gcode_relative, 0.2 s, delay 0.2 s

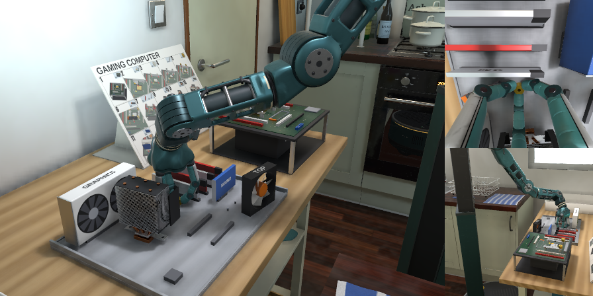R 531 -2 25, -6 -11 -99, -49 87 -6, 12, tips 0 -14 152, 12 7 152, -13 7 152. Base. Camera 431 759 488, 0 -91 -41, -100 0 0

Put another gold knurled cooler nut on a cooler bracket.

G91 G1 X-0.4 Y0.1 Z12.0 A0.0 B0.0 C0.0 S0.0
